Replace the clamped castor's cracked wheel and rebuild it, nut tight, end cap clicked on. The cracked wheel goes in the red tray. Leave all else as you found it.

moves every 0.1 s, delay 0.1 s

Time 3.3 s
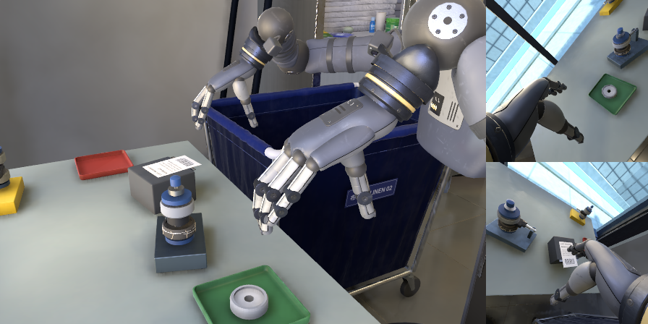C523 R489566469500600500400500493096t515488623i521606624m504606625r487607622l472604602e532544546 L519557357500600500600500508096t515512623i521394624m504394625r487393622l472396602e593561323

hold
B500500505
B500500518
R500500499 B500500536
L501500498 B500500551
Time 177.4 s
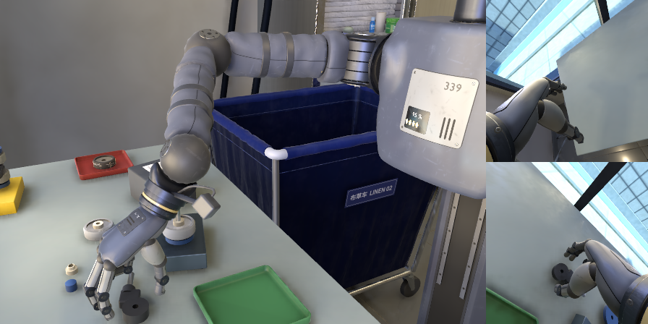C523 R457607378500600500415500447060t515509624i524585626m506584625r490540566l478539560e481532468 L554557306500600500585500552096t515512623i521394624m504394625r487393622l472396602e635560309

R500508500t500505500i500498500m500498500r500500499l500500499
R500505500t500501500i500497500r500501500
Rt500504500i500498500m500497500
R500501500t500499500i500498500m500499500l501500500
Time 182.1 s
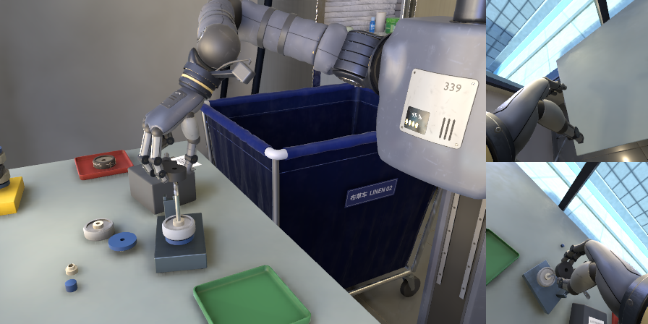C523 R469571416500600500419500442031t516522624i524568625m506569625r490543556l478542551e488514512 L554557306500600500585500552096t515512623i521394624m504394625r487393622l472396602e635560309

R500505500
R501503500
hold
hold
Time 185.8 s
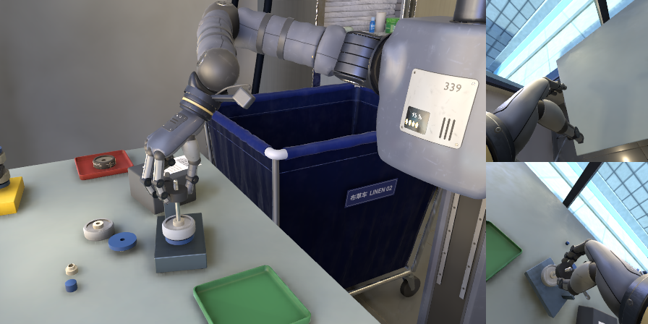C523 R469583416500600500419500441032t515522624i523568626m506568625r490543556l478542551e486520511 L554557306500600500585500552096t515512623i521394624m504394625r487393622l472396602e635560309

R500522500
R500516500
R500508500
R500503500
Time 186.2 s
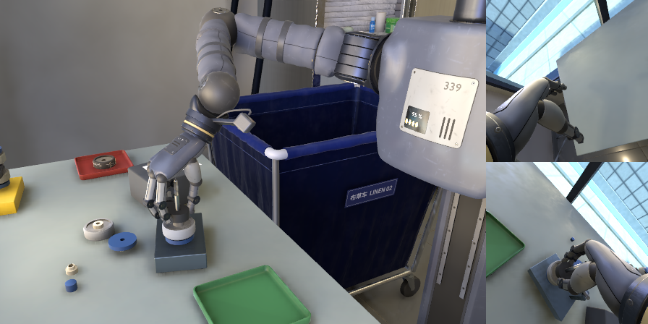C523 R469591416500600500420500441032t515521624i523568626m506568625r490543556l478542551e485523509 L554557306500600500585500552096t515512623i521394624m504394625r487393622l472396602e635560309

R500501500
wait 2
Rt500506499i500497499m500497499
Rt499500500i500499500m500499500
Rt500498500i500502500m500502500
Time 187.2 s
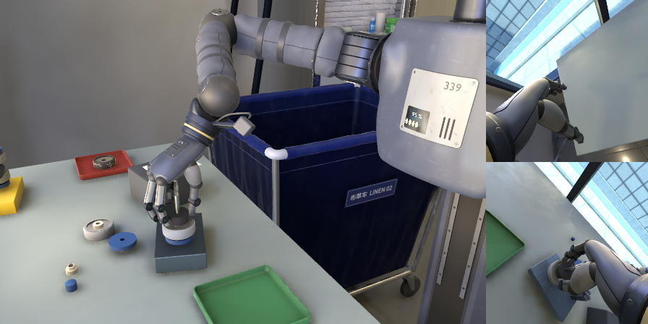C523 R469592416500600500420500441038t515519624i524571626m506572626r490543556l478542551e485523509 L554557306500600500585500552096t515512623i521394624m504394625r487393622l472396602e635560309

Ri500508500r500498506l500499504
Rr500499504l501498504
Rl500499504
R500497501r500500502l501499504
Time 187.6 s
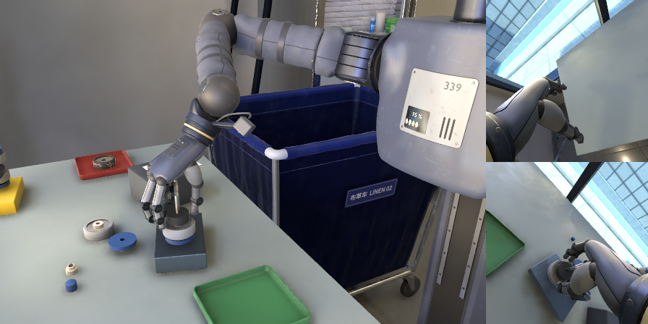C523 R469592416500600500420500441054t515513624i524581626m506581626r490540561l478540555e485523509 L554557306500600500585500552096t515512623i521394624m504394625r487393622l472396602e635560309

R500492501r500500502
R500484500r500500502
R501476500r500500502
R501470500r500500502
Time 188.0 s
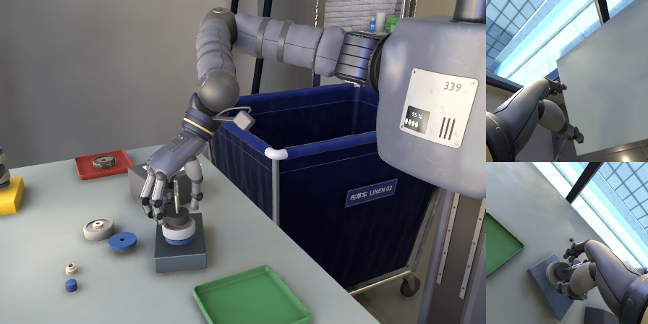C523 R469587416500600500419500441054t515512624i524581626m506582626r490540564l479539559e486521511 L554557306500600500585500552096t515512623i521394624m504394625r487393622l472396602e635560309

R500466500r500500502e505484503
R500469500e505484502
R500477500
R500486500
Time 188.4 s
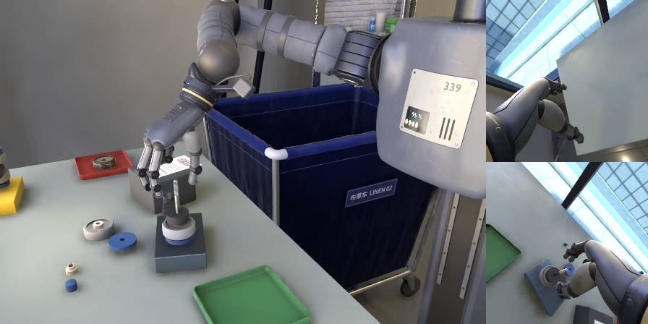C523 R469574416500600500420500441054t515512624i524581626m506582626r490540566l479539559e487515512 L554557306500600500585500552096t515512623i521394624m504394625r487393622l472396602e635560309

R499492500
R500496500
hold
hold
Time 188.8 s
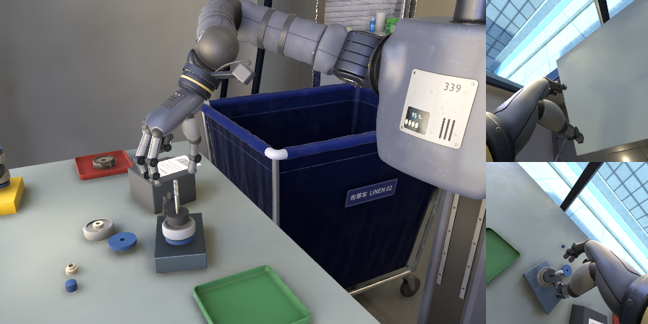C523 R469571416500600500420500441054t515512624i524581626m506582626r490540566l479539559e488514512 L554557306500600500585500552096t515512623i521394624m504394625r487393622l472396602e635560309

hold
Rt500499500i499501500m500499499
Rt500494501i498507501m499489495
Rt500486501i495516501m499470479
Rt501480499i494520498m500465461
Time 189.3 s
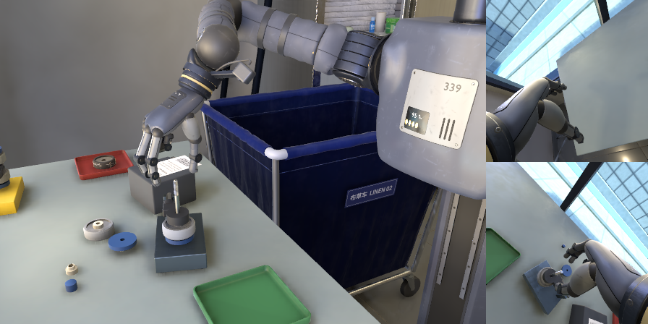C523 R469571416500600500420500441057t515508625i522586627m505574622r490540566l479539559e488514512 L554557306500600500585500552096t515512623i521394624m504394625r487393622l472396602e635560309

Rt501482498i494515497m501477458
Rt500489498m501491475
Ri498505498
Rm500500495
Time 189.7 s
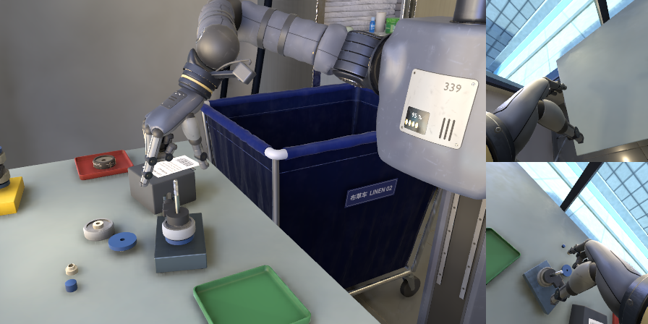C523 R469571416500600500420500441070t515488623i516603625m506543578r490540566l479539559e488514512 L554557306500600500585500552096t515512623i521394624m504394625r487393622l472396602e635560309

hold
hold
hold
R494495499t500508502i500497501
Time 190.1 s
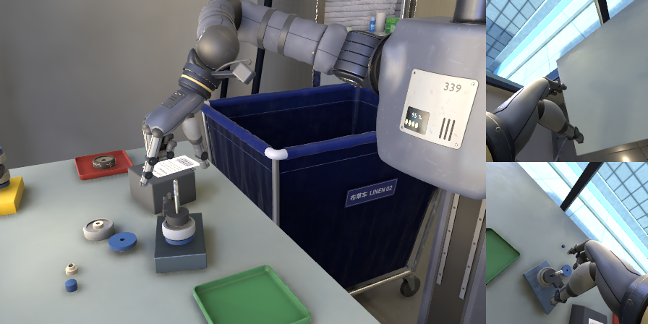C523 R469571416500600500420500441071t515488623i515603625m506544574r490540566l479539559e488514512 L554557306500600500585500552096t515512623i521394624m504394625r487393622l472396602e635560309

R486490497500501500500t500516502i500488501
R472492493t500515499
R458497490500502500500t500511496i500490496
R450500487500503500500t500508490i500491488e493500480
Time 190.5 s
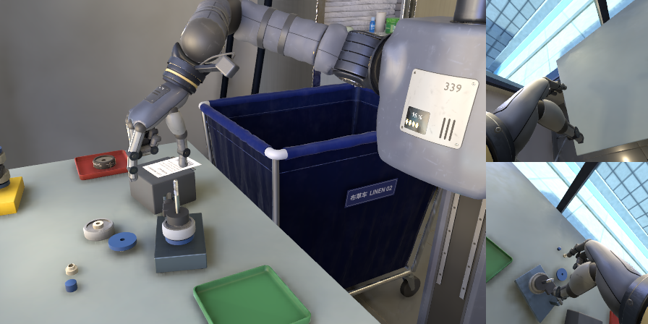C523 R458568413500600500419500442047t515505623i515589625m506544574r490540566l479539559e486514508 L554557306500600500585500552096t515512623i521394624m504394625r487393622l472396602e635560309

R447500487500503500500t501511484i501489482e493500477
R447502487t501510486i501490486e492503474
R448506488499502500500t501511491i501490493e492507473
R452517489499503501500t501510497i501490499e492511472
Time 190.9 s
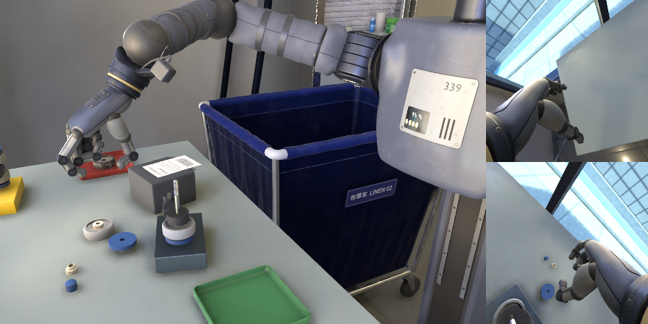C523 R435569408501600500417501445027t516518607i516575608m506544574r490540566l479539559e483515497 L554557306500600500585500552096t515512623i521394624m504394625r487393622l472396602e635560309

R459530491t501510499i501495500
R473542494500501501500i501495500
R486550497t499496500i500499500
R496554499t499497500i500496499m500500498r500500498l500501499e496522492
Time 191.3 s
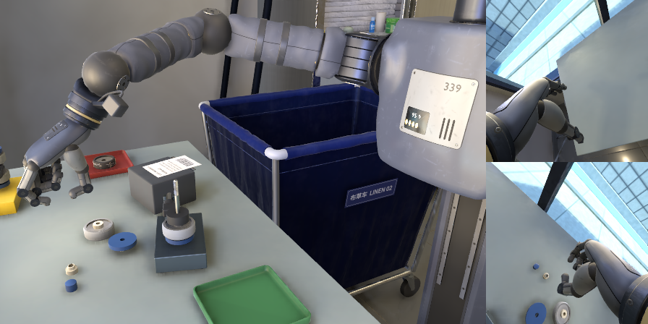C523 R423582405501600500416501447014t517527606i517568608m506544574r490540566l479539559e481522490 L554557306500600500585500552096t515512623i521394624m504394625r487393622l472396602e635560309

R500551500t500501500i500498500m500500501r499500500l500500501
R501540500t501503500m500500501r500500501l500500501
R500529500r500500501
R500517500t500502499i500497499m500500499r500500499l500500499
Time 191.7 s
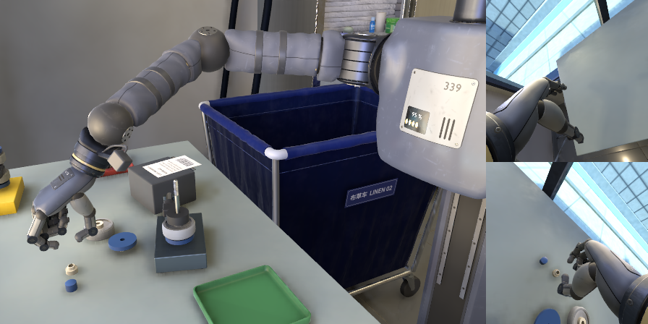C523 R423602405500600500415500447014t517526606i517566608m506543574r490540566l479539560e480531487 L554557306500600500585500552096t515512623i521394624m504394625r487393622l472396602e635560309

R500509500t500502500i500499500m501500500r500499500l501500500
R500503500t500502499i500497499m500500499r500500499l500500499
Rt500500501i500501501m500500501r500500501l500500501
hold
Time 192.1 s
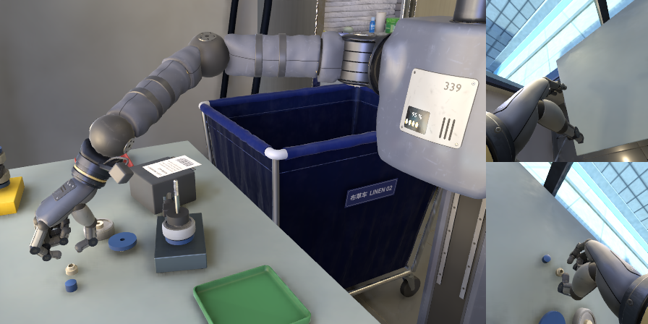C523 R423605405500600500415500447011t517528606i518565608m506543574r490540566l478539560e479533486 L554557306500600500585500552096t515512623i521394624m504394625r487393622l472396602e635560309

hold
Ri500501500l501500500
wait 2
R499507501
R499514502
R499517502
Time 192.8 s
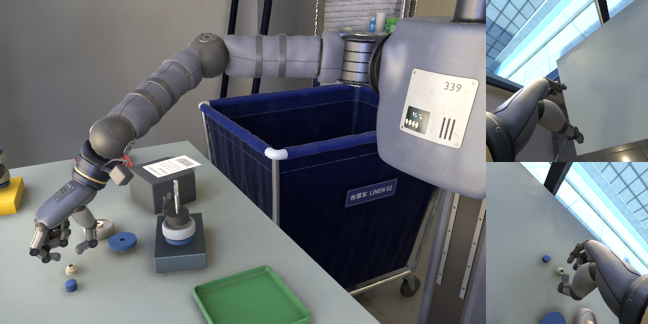C523 R423608405500600500415500447012t517528607i518566608m506543574r490540566l479539560e479535486 L554557306500600500585500552096t515512623i521394624m504394625r487393622l472396602e635560309

R499515501
R500513501
R500509500e499502495
R500506500
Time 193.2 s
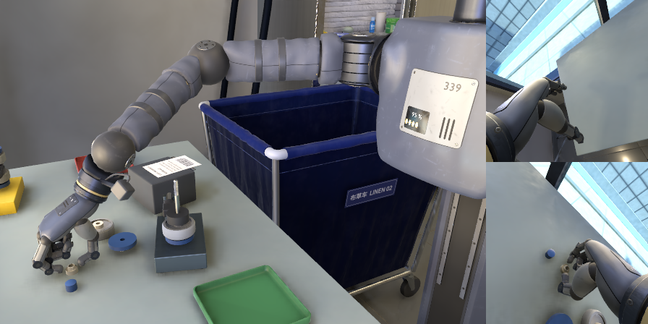C523 R422614406500600500415500447012t517528607i518566608m506543574r490540566l479539560e479537485 L554557306500600500585500552096t515512623i521394624m504394625r487393622l472396602e635560309

R500504499
hold
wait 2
Rt500505500i500495500
hold
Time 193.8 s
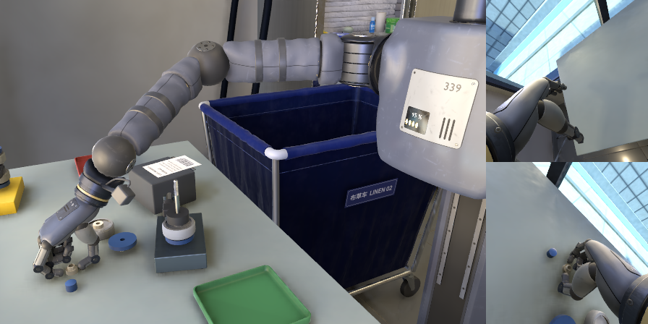C523 R422615405500600500415500447012t517528607i518566608m506543574r490540566l479539560e479538484 L554557306500600500585500552096t515512623i521394624m504394625r487393622l472396602e635560309

R500500501i500495500
Rt500500499i500499500
Ri500498499m500500499r500500499l500500499
Rt501502498i501497498m500500497r500500497l500500497
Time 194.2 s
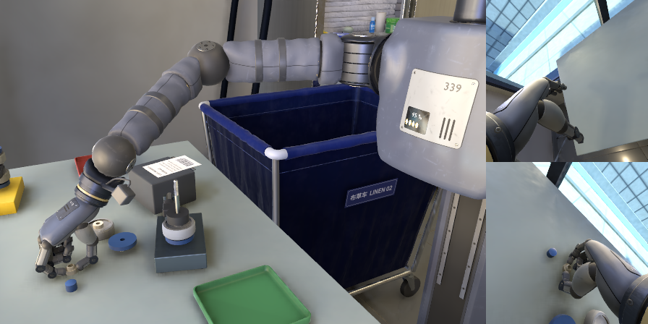C523 R422615405500600500415500447007t517531607i518562608m506543574r490540566l479539560e479538484 L554557306500600500585500552096t515512623i521394624m504394625r487393622l472396602e635560309

R500498500
R500493500t501503499i501496499m500500497r500500497l501500497
R500486500t500503499m500500497r500500497l501501497
R501480500m500500497r500500497
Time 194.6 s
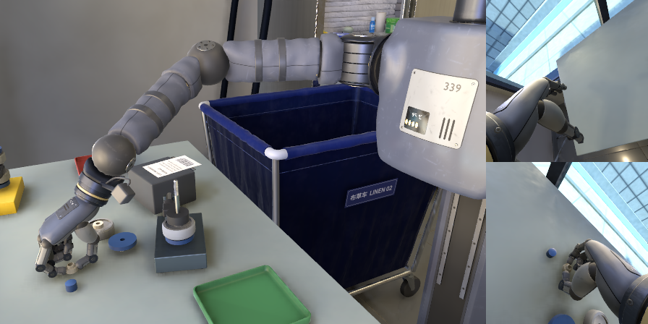C523 R422614405500600500415500447006t518532606i518561607m506543571r490540563l479539557e479537485 L554557306500600500585500552096t515512623i521394624m504394625r487393622l472396602e635560309

R504472500i500496498m500500497r500500497l500500498
R509463502m500500497r500501497l500500498
R516458504e503475517
R526460507m500501498l500501499e504475520
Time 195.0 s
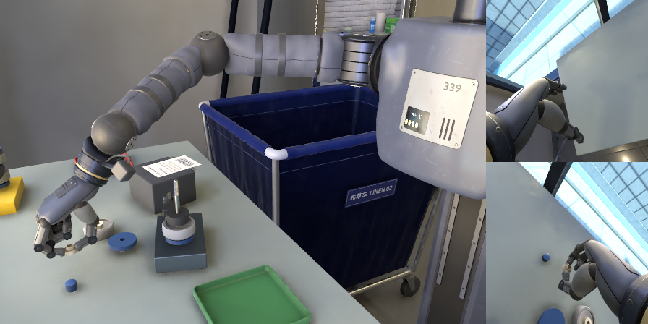C523 R425600406500600500415500447006t518532606i518561608m506543567r490540559l479540553e480529490 L554557306500600500585500552096t515512623i521394624m504394625r487393622l472396602e635560309

R534465509e506478524
R539470510m500501498r500501499l500501499e507482525
R541473510
R542474510
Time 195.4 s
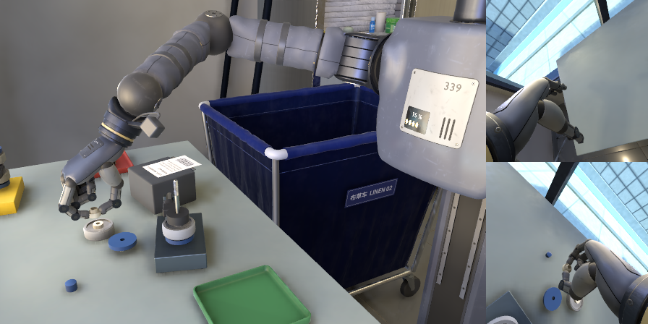C523 R437587409499600500415499447006t518532606i518561608m506544565r490541558l478541553e482522498 L554557306500600500585500552096t515512623i521394624m504394625r487393622l472396602e635560309

R543474510
R543474510
R542477510e508487515
R540480510e508487512
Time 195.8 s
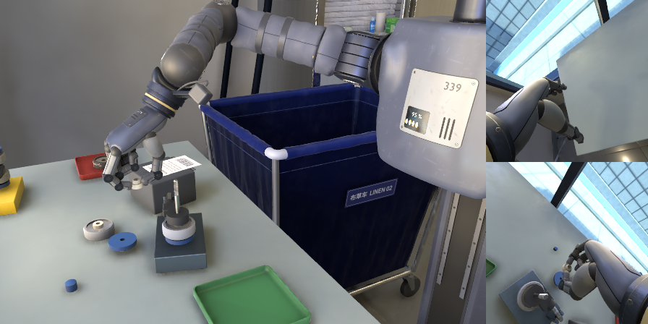C523 R457575414499600500415499447006t518532606i518561608m506545564r490542558l478541552e486516509 L554557306500600500585500552096t515512623i521394624m504394625r487393622l472396602e635560309

R531490508
R518504504
R507512501
R501511500
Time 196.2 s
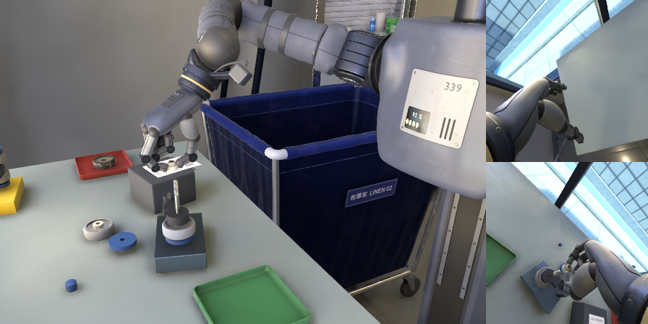C523 R468571417499600500415499447006t518532606i518561608m506545564r490542558l478541552e487515511 L554557306500600500585500552096t515512623i521394624m504394625r487393622l472396602e635560309

R500505500
hold
hold
R500500500
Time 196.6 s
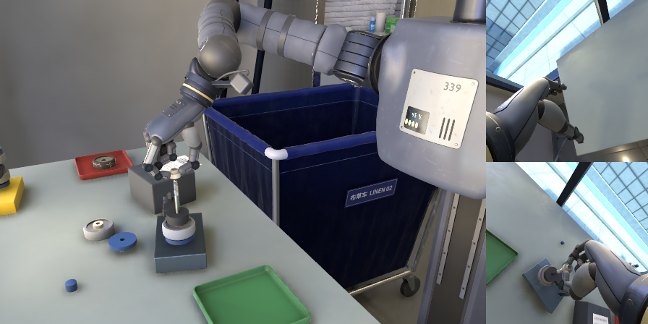C523 R469574417500600500415500447006t518532606i518561608m506545564r490542558l478541552e487516511 L554557306500600500585500552096t515512623i521394624m504394625r487393622l472396602e635560309

hold
hold
R500500500
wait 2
R500504500
R501507500
R501507500
